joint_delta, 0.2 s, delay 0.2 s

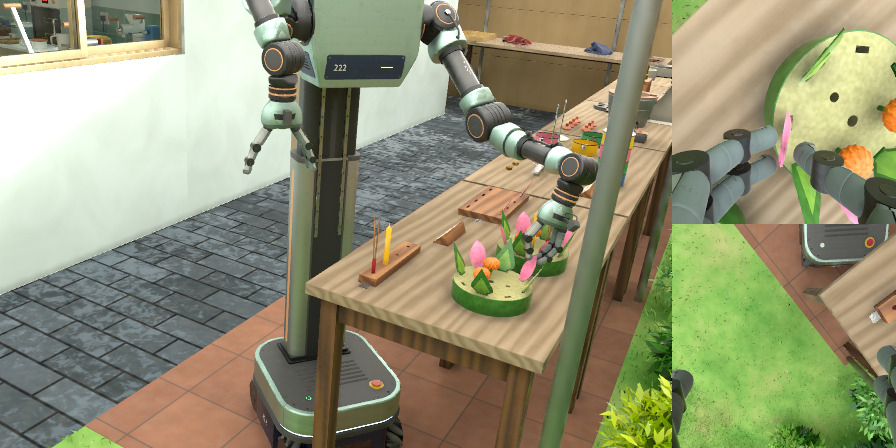R joints -32 147 125 -60 33 126, 401 -326 323, 0 0 -100, 0 100 0, 126, tips 0 -75 146, 12 74 147, -12 74 147. L joints 37 12 50 26 -94 74, 583 278 109, -6 -30 -95, -15 -94 30, 11, tips 0 16 145, 12 -13 147, -12 -13 147. Torso joints 832. Base. Camera 1762 -797 763, -85 38 -37, 39 92 6

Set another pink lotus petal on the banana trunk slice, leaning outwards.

R501500501499500501500 L464574662557384514510t500504500i500494500m500494500 B500500500
